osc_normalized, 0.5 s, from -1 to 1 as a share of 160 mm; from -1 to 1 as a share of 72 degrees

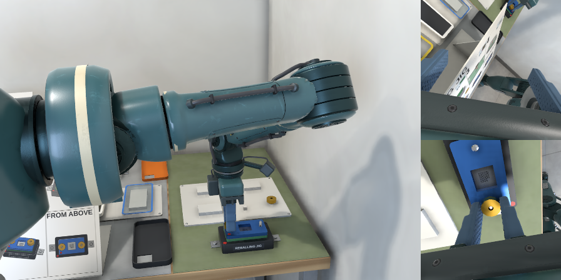R 312 -456 908, 0 0 -100, -100 9 0, 25. L 426 35 1211, -11 -73 -68, -87 -26 41, 110. Base. Camera -497 -271 1435, 91 -17 -37, -20 -98 -4

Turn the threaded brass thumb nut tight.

[0.003, -0.001, 0.000, -0.001, 0.000, -0.136, 1.00, 0.000, 0.000, 0.000, 0.000, 0.000, 0.000, -1.00, 0.000, 0.000, 0.000]
